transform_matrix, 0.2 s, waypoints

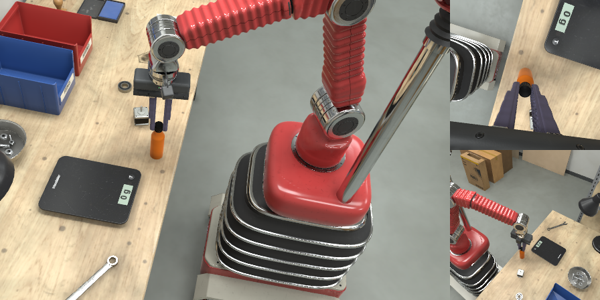R 499 191 125, 0 1 -100, 99 16 1, 21. Camera 357 1009 1039, -3 -65 -76, -98 -13 15
matrix: -0.161 0.987 0.004 0.499 0.987 0.161 0.007 0.191 0.006 0.006 -1.000 0.125; gripper: 0.021

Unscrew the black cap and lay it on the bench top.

matrix: -0.178 0.984 0.012 0.499 0.984 0.178 0.004 0.191 0.002 0.013 -1.000 0.118; gripper: 0.000
